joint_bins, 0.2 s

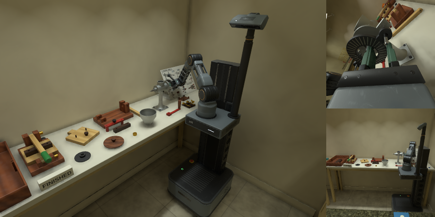R joints 117 46 98 68 105 -107, 29 -427 170, 100 -1 0, -1 -77 -63, 30. Torso joints 512. Base. Camera 1231 642 745, -66 -61 -44, -69 73 2

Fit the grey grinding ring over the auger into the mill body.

128 128 128 128 128 128 119 128 128 128 128
